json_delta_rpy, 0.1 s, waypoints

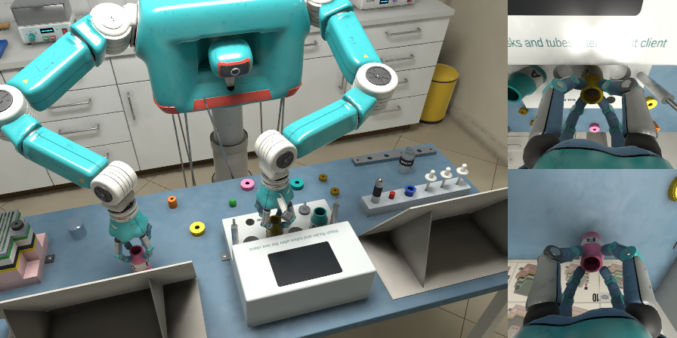R 425 -307 86, 0 0 -100, 71 71 0, 37, tips 0 -25 123, 25 0 124, 0 25 124, -25 0 124. L 447 24 114, 1 0 -100, 71 -71 0, 25, tips 0 19 122, 20 0 122, 0 -19 122, -18 0 121. Base. Camera 1069 -172 838, -74 18 -65, 25 97 -2

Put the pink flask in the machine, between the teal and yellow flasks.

{"right": {"position": {"x": -0.1, "y": -0.1, "z": 0.4}, "grip": 0.10, "thumb": {"thumb_x": 0.0, "thumb_y": 5.5, "thumb_z": 0.0}, "index": {"index_x": -6.4, "index_y": 0.0, "index_z": -0.3}, "middle": {"middle_x": 0.0, "middle_y": -6.4, "middle_z": -0.3}, "ring": {"ring_x": 6.3, "ring_y": 0.0, "ring_z": -0.3}}, "left": {"position": {"x": -0.3, "y": 0.1, "z": -2.8}, "grip": 0.08, "thumb": {"thumb_x": 0.0, "thumb_y": -24.2, "thumb_z": -15.3}, "index": {"index_x": -35.0, "index_y": 2.0, "index_z": -26.0}, "middle": {"middle_x": 0.0, "middle_y": 34.8, "middle_z": -24.9}, "ring": {"ring_x": 34.0, "ring_y": 2.0, "ring_z": -25.0}}, "base": {"forward": 0.6, "left": 0.0, "turn_left": 0.1}}
